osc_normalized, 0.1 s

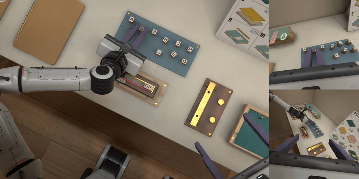R 391 -78 252, 42 69 -59, 85 -53 -1, 128. L 570 240 39, 77 -5 -64, -6 -100 0, 14. Base. Camera 306 126 1303, 8 4 -100, 46 -89 0

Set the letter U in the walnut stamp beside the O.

[0.000, 0.000, 0.000, 0.000, 0.000, 0.000, -1.00, -0.010, -0.004, 0.082, 0.000, -0.001, -0.028, 0.82, 0.000, 0.000, 0.000]
